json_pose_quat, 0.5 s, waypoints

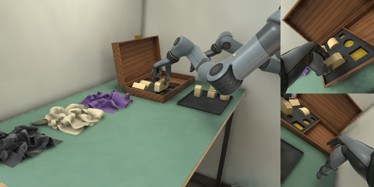R 498 -224 877, 0 0 -100, 100 0 0, 96, tips 17 -13 122, 29 106 123, 6 107 125, -18 107 121. L 604 73 867, -1 0 -100, -100 -1 1, 23, tips 17 -25 123, 25 -64 125, 6 -64 125, -13 -42 56. Base. Camera 73 1123 1224, 50 -80 -34, -84 -54 4
{"right": {"position": [0.498, -0.224, 0.877], "rotation": [0.000, -0.707, -0.707, 0.000], "gripper": 0.096, "thumb": [0.017, -0.013, 0.122], "index": [0.029, 0.106, 0.123], "middle": [0.006, 0.107, 0.125], "ring": [-0.018, 0.107, 0.121]}, "left": {"position": [0.604, 0.073, 0.867], "rotation": [0.004, 0.712, -0.703, -0.003], "gripper": 0.023, "thumb": [0.017, -0.025, 0.123], "index": [0.025, -0.064, 0.125], "middle": [0.006, -0.064, 0.125], "ring": [-0.013, -0.042, 0.056]}, "base": [0.000, 0.000, 0.000]}

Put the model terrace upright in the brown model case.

{"left": {"position": [0.603, 0.073, 0.859], "rotation": [0.003, 0.712, -0.702, -0.002], "gripper": 0.008, "thumb": [0.018, -0.041, 0.119], "index": [0.024, -0.055, 0.123], "middle": [0.006, -0.057, 0.122]}}
